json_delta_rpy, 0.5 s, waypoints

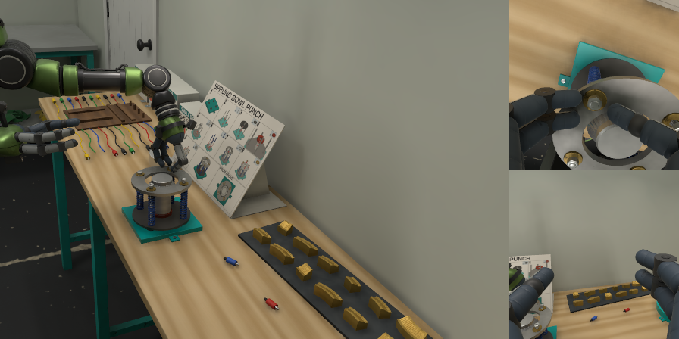R 332 -176 359, 95 -26 17, -28 -96 9, 86, tips 0 -52 146, 12 51 146, -12 51 147. L 620 20 132, 0 0 -100, 22 -98 0, 24, tips 0 21 129, 12 -20 131, -12 -20 130. Base. Camera 148 -1189 783, 47 77 -44, 87 -48 9

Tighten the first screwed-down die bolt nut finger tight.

{"right": {"position": {"x": -0.1, "y": 0.1, "z": 0.0}, "rotation": {"roll": 0.0, "pitch": -0.1, "yaw": 0.0}, "thumb": {"thumb_x": 0.0, "thumb_y": -0.2, "thumb_z": 0.0}, "index": {"index_x": 0.0, "index_y": 0.3, "index_z": 0.0}, "middle": {"middle_x": 0.0, "middle_y": 0.0, "middle_z": -0.6}}, "left": {"position": {"x": 0.8, "y": -3.1, "z": -0.5}, "rotation": {"roll": 0.0, "pitch": -0.4, "yaw": 35.1}, "thumb": {"thumb_x": 0.0, "thumb_y": -0.1, "thumb_z": 0.1}, "index": {"index_x": 0.0, "index_y": -0.7, "index_z": -0.2}, "middle": {"middle_x": 0.0, "middle_y": 0.7, "middle_z": 0.0}}, "base": {"forward": 0.0, "left": 0.1, "turn_left": 0.0}}
